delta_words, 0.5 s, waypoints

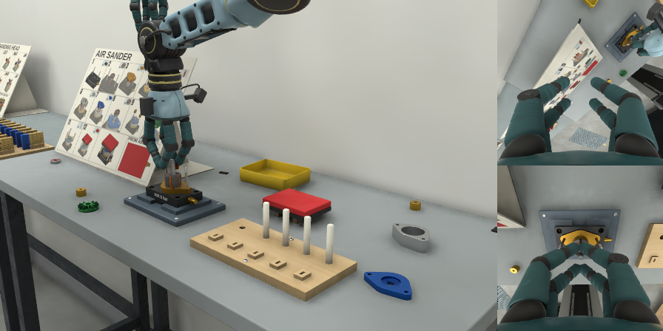R -151 280 957, 0 100 0, 71 0 -71, 0, tips 19 -8 130, 19 6 131, -19 5 130, -19 -6 130. L -211 42 1180, 0 100 0, -9 0 -100, 28, tips 18 22 131, 19 -22 131, -19 -22 131, -19 22 131. Base. Camera 1258, 0 29 96, 100 1 0

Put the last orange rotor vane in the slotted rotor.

R right 1 down 2 near 1 tipaway 0t500509496i500484492m500486493r500515493 L right 0 open 1t500499499i500500499m500500500r500500500 B500500500
